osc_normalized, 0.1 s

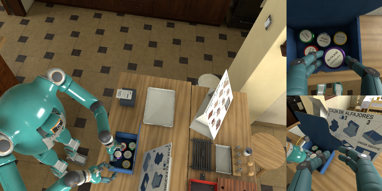R 567 -92 1047, 58 58 -57, 71 -71 0, 20, tips 0 -19 145, 12 18 146, -12 18 146. L 517 50 879, 28 0 -96, 12 -99 4, 50, tips 0 34 145, 12 -34 147, -12 -33 146. Base. Camera 793 -366 2356, -17 51 -84, 92 39 5

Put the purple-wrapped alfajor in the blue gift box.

[0.000, 0.000, 0.000, 0.000, 0.000, 0.000, 0.69, 0.000, 0.000, 0.000, 0.000, 0.000, 0.000, 0.000, 0.000, 0.000, -0.005, 0.001, -0.050, 0.000, 0.000, 0.000, 0.43, 0.000, 0.000, 0.000, 0.000, 0.000, 0.000, 0.000, 0.000, 0.000, 0.000, 0.000, 0.000]
